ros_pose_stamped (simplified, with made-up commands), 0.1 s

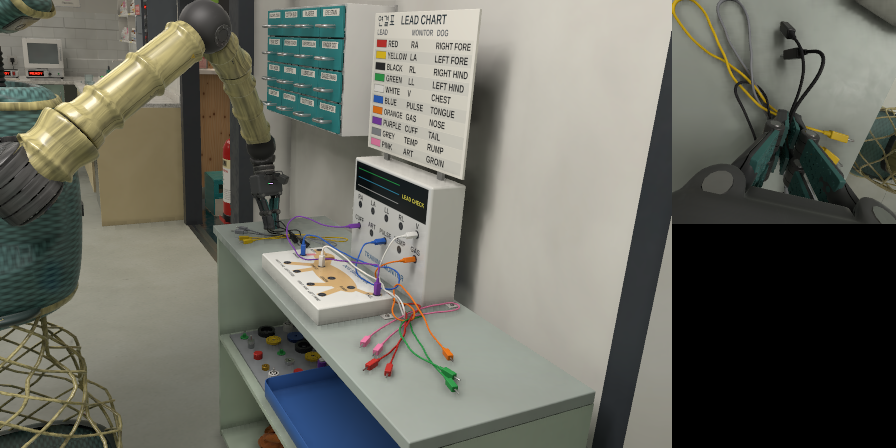R 726 97 803, 4 -28 -96, -99 -14 0, 2. Base. Camera 56 -1498 1328, 47 84 -29, 88 -47 4
pose: {position: {x: 0.7256, y: 0.0973, z: 0.8033}, orientation: {x: 0.747, y: -0.649, z: 0.107, w: 0.096}}
gripper: {position: 0.0023}
base: {forward: 0.0000, left: 0.0000, turn_left: 0.000}

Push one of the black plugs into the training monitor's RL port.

pose: {position: {x: 0.7256, y: 0.1098, z: 0.7931}, orientation: {x: 0.733, y: -0.666, z: 0.098, w: 0.090}}
gripper: {position: 0.0000}
